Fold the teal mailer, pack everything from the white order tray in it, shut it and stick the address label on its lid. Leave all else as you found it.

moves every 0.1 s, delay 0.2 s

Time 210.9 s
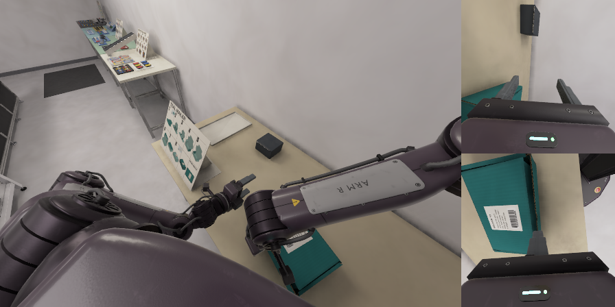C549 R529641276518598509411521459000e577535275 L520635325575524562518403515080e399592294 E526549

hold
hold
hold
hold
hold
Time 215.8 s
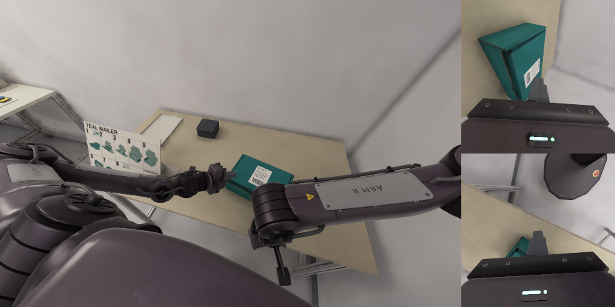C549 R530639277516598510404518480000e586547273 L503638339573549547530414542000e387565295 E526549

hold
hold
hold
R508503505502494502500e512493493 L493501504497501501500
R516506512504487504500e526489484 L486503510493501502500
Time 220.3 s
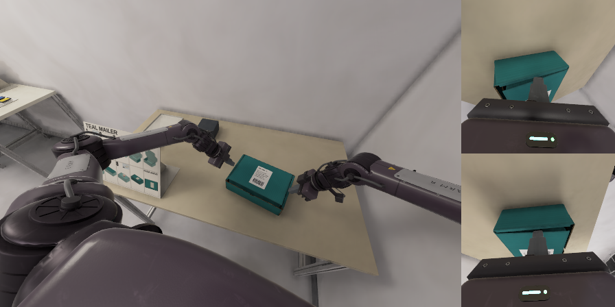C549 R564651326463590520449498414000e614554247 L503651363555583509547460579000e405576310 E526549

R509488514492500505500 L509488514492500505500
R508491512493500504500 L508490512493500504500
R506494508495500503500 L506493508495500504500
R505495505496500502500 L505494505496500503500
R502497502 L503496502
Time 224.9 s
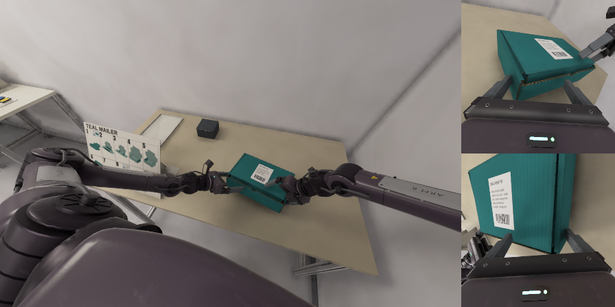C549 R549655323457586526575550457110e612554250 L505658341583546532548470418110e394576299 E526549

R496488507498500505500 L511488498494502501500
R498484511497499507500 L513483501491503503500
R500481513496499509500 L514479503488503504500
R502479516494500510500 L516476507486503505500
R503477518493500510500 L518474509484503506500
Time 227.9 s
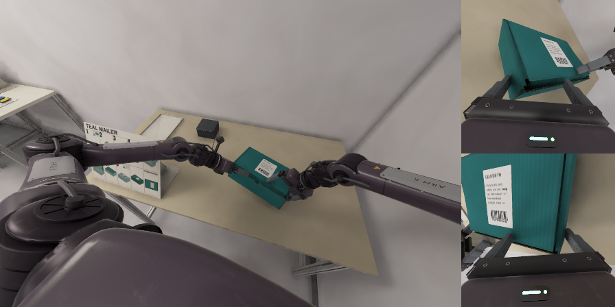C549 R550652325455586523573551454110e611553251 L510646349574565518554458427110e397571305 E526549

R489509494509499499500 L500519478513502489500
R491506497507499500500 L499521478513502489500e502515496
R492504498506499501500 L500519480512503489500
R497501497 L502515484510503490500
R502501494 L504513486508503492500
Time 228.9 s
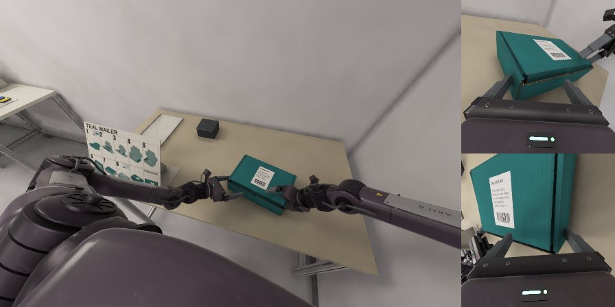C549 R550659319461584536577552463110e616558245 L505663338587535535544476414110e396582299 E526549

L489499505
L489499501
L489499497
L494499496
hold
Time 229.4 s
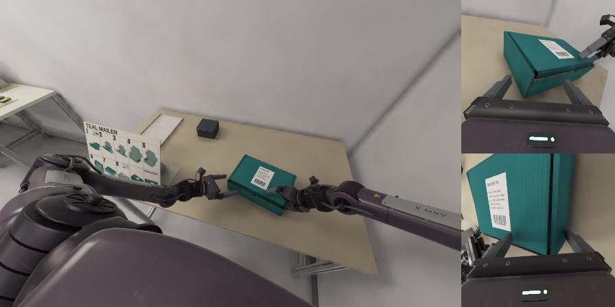C549 R551662320460584536577552463110e616560245 L499663340587535534544475414110e395580298 E526549

hold
hold
hold
L500499499
hold
hold
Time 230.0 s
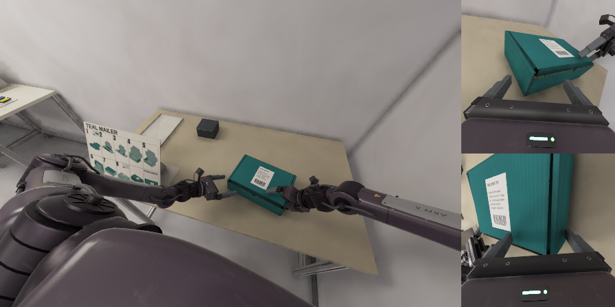C549 R551661320460584536577552463110e616560245 L498663340587535534544475414110e394579297 E526549

R500500498
R500503499
R500505499
R500505499
R501505498
R501506498
R501505498
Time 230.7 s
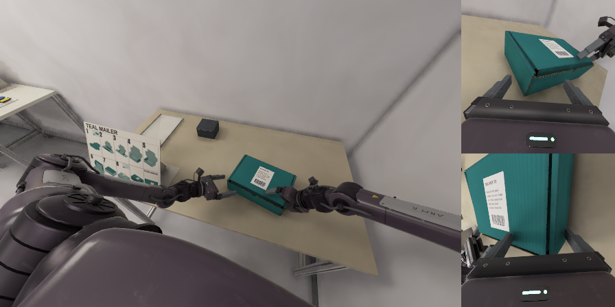C549 R550663320460584536577553463110e615561245 L498663340587535534544475414110e394579297 E526549

R501504498
R501504499e497498505
R501504499e497498505
R501502499500500499500e498500503
Re499502501
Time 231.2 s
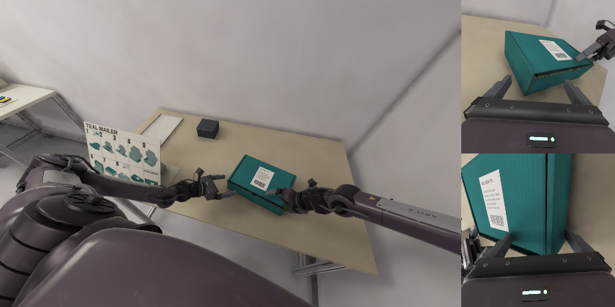C549 R551666320460584536576553463110e615562246 L498663340587535534544475414110e394579297 E526549

hold
hold
R501492498 L496491497
R502480497 L492481495
R502464496500501498500 L486471494499498502500
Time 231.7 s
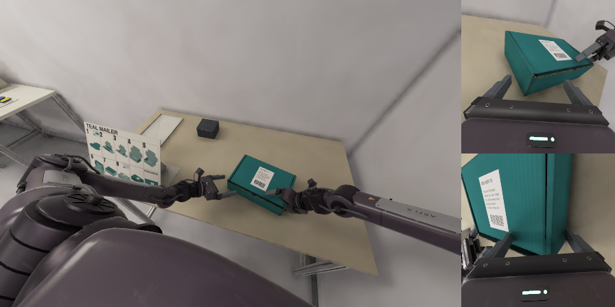C549 R551666320459584537576553464110e615562246 L498663340587535534544475414110e394579298 E526549

R504456490500501497500 L482463492496495504500
R509457479499503494500 L479463494490490507500
R513463468498505490500e508471481 L479468496485484511500
R515468464498506488500e506471482 L480471498484480512500
R515472464498506488500 L481473499486479511500
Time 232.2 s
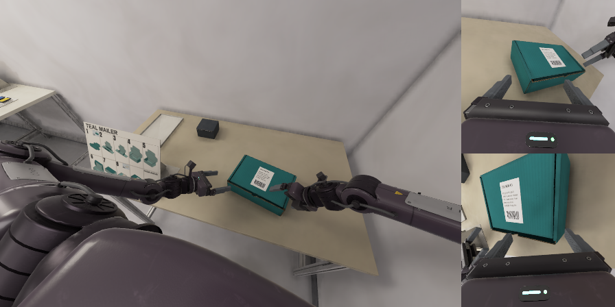C549 R553648315465586537578548461110e619551239 L490648338582543538553472420110e386561292 E526549

R512478470499505490500 L484479499489483509500
R508484479499503493500 L488485499493487506500
R504492488499502496500 L494492500497493503500
L498498500
hold
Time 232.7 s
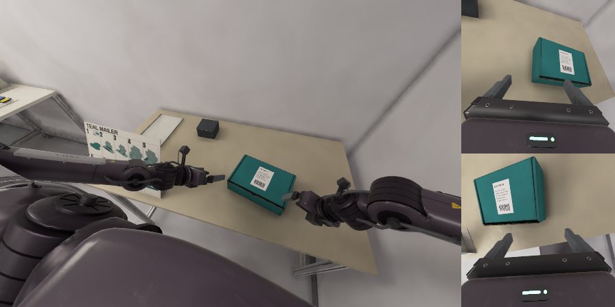C549 R559634299486592537582532452110e622540230 L480635338556566549581468450110e382544285 E526549

hold
hold
hold
hold
hold
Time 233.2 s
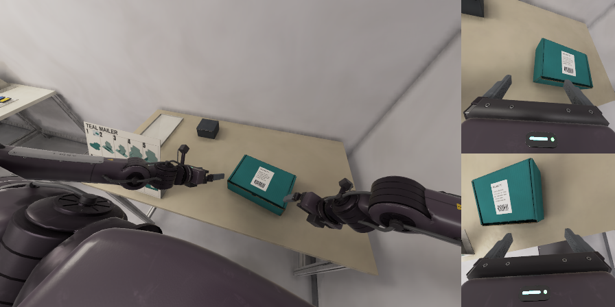C549 R560634298487592537582531451110e622539230 L480635338555567550582469452110e382544284 E526549

hold
hold
hold
hold
hold
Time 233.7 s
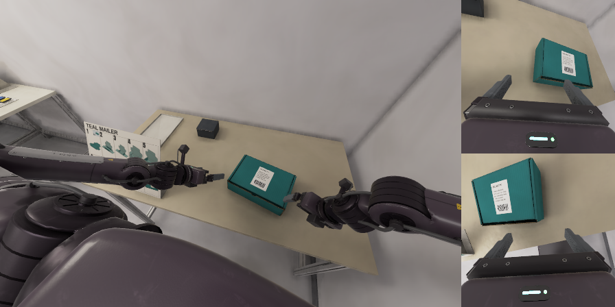C549 R560634298487592537582531451110e622539230 L480635338555567550582469451110e382544284 E526549

hold
hold
hold
hold
hold
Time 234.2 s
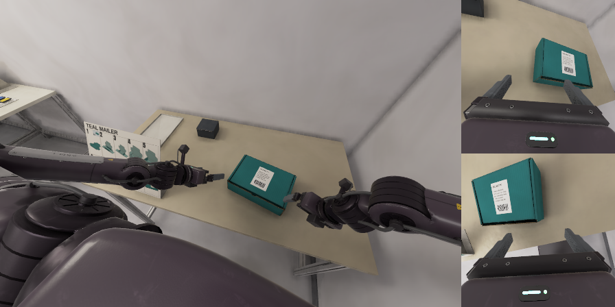C549 R560634298487592537582531451110e622539230 L480635338555567550582469451110e382544284 E526549

done
